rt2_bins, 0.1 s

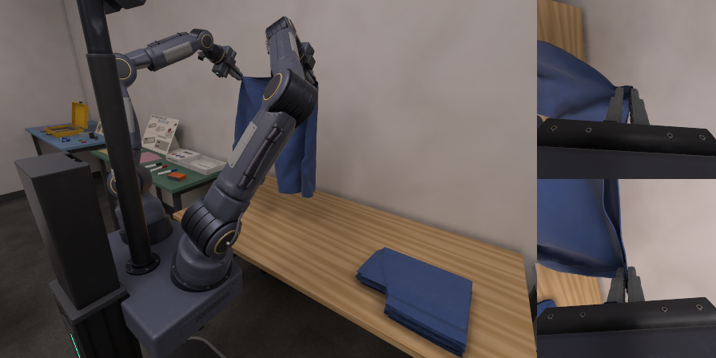R 591 -135 1426, 84 0 -55, 55 0 84, 4. L 591 221 1427, 84 0 -55, 55 -1 84, 9. Base. Camera -277 -639 1458, 72 57 -38, 63 -78 2

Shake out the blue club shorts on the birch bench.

0 110 128 86 129 157 128 243 110 128 86 128 157 128 241 128 128 128
